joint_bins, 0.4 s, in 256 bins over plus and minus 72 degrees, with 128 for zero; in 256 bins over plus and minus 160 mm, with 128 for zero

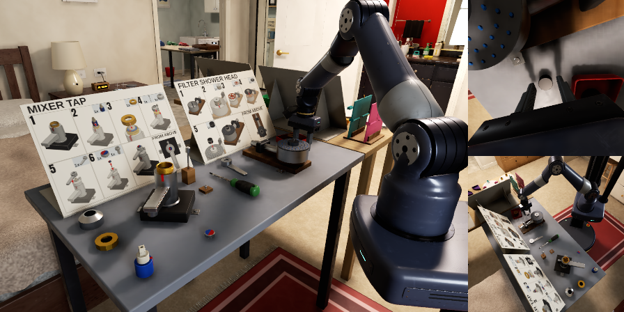R joints 70 56 68 1 55 58, 250 -512 828, 1 0 -100, 79 -61 0, 44. Torso joints 480. Base. Camera 384 623 1271, 10 -91 -40, -99 -11 1

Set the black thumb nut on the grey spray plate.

128 130 128 128 126 128 101 128 128 128 128
